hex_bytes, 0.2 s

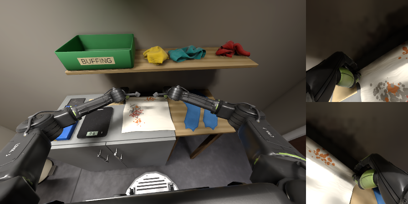R 89 537 527, -2 98 21, -9 -21 97, 0, tips 17 44 122, 22 60 126, 5 57 125, -12 53 122, -28 55 109. L -182 538 520, -3 98 22, 8 22 -97, 0, tips 15 -44 122, 18 -58 125, 4 -55 124, -12 -52 122, -28 -54 109. Base. Camera 1381, 0 75 67, 100 0 0

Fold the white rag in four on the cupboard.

80B79476F73E8037FEFE68008008008008008008008008008008008008008008007FF85D7748C28057FDFFF800800800800800800800800800800800800800800800800800800
